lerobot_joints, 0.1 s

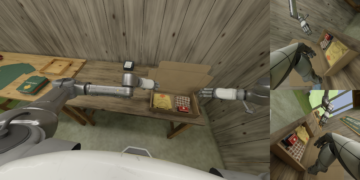R joints 36 90 -56 99 149 -37 -117, 566 -445 199, 51 13 -85, 3 99 17, 81, tips 11 2 134, 25 100 136, 7 100 135, -12 100 131. L joints 50 41 -74 118 25 -40 3, 579 -37 200, 53 -14 -84, 0 99 -17, 81, tips 11 -2 134, 25 -100 136, 7 -100 135, -11 -100 131. Torso joints 842. Base. Head 9 52. Camera 130 9 734, 61 9 -79, 15 -99 0
{"right_j1.pos": 36.0, "right_j2.pos": 89.7, "right_j3.pos": -55.9, "right_j4.pos": 99.0, "right_j5.pos": 149.2, "right_j6.pos": -37.4, "right_j7.pos": -117.4, "right_grip.pos": 78, "right_thumb_x.pos": 10.7, "right_thumb_y.pos": 2.4, "right_thumb_z.pos": 133.7, "right_index_x.pos": 25.1, "right_index_y.pos": 99.7, "right_index_z.pos": 135.6, "right_middle_x.pos": 6.6, "right_middle_y.pos": 99.8, "right_middle_z.pos": 135.3, "right_ring_x.pos": -11.6, "right_ring_y.pos": 100.4, "right_ring_z.pos": 131.5, "left_j1.pos": 50.1, "left_j2.pos": 40.9, "left_j3.pos": -73.6, "left_j4.pos": 118.0, "left_j5.pos": 24.6, "left_j6.pos": -39.6, "left_j7.pos": 2.8, "left_grip.pos": 78, "left_thumb_x.pos": 10.7, "left_thumb_y.pos": -2.5, "left_thumb_z.pos": 134.1, "left_index_x.pos": 25.1, "left_index_y.pos": -99.6, "left_index_z.pos": 135.8, "left_middle_x.pos": 6.9, "left_middle_y.pos": -99.6, "left_middle_z.pos": 135.3, "left_ring_x.pos": -11.4, "left_ring_y.pos": -100.4, "left_ring_z.pos": 131.1, "t1.pos": 841.5, "forward.pos": 0.0, "left.pos": 0.0, "turn_left.pos": 0.0, "pan.pos": 8.6, "tilt.pos": 51.6}

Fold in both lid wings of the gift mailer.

{"right_j1.pos": 34.1, "right_j2.pos": 87.0, "right_j3.pos": -51.9, "right_j4.pos": 93.3, "right_j5.pos": 149.0, "right_j6.pos": -43.9, "right_j7.pos": -127.1, "right_grip.pos": 80, "right_thumb_x.pos": 10.7, "right_thumb_y.pos": 1.4, "right_thumb_z.pos": 133.8, "right_index_x.pos": 25.1, "right_index_y.pos": 100.5, "right_index_z.pos": 135.6, "right_middle_x.pos": 6.6, "right_middle_y.pos": 100.9, "right_middle_z.pos": 135.3, "right_ring_x.pos": -11.6, "right_ring_y.pos": 101.1, "right_ring_z.pos": 131.5, "left_j1.pos": 54.1, "left_j2.pos": 42.9, "left_j3.pos": -77.4, "left_j4.pos": 115.7, "left_j5.pos": 27.9, "left_j6.pos": -32.9, "left_j7.pos": -4.9, "left_grip.pos": 80, "left_thumb_x.pos": 10.8, "left_thumb_y.pos": -2.3, "left_thumb_z.pos": 134.1, "left_index_x.pos": 24.4, "left_index_y.pos": -100.3, "left_index_z.pos": 135.7, "left_middle_x.pos": 6.9, "left_middle_y.pos": -99.6, "left_middle_z.pos": 135.3, "left_ring_x.pos": -11.4, "left_ring_y.pos": -101.4, "left_ring_z.pos": 131.1, "t1.pos": 840.7, "forward.pos": 0.1, "left.pos": 0.1, "turn_left.pos": 0.0, "pan.pos": 8.6, "tilt.pos": 51.6}
